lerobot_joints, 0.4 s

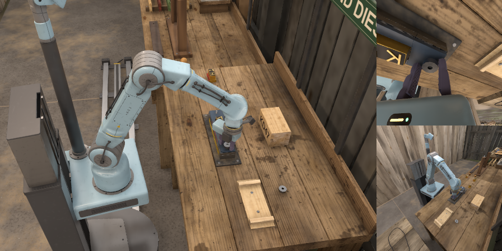R joints 22 21 9 106 -21 62 119, 508 -122 67, 0 0 -100, 54 -84 0, 36. Torso joints 398. Base. Camera 82 -1012 1084, 21 70 -68, 96 -28 0
{"j1.pos": 22.5, "j2.pos": 21.4, "j3.pos": 9.4, "j4.pos": 105.8, "j5.pos": -21.3, "j6.pos": 62.1, "j7.pos": 119.2, "grip.pos": 50, "t1.pos": 397.6, "forward.pos": 0.0, "left.pos": 0.0, "turn_left.pos": 0.0}

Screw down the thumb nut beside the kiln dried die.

{"j1.pos": 28.7, "j2.pos": 22.8, "j3.pos": 19.7, "j4.pos": 104.7, "j5.pos": -26.5, "j6.pos": 63.0, "j7.pos": 76.1, "grip.pos": 50, "t1.pos": 397.5, "forward.pos": 0.0, "left.pos": 0.0, "turn_left.pos": 0.0}
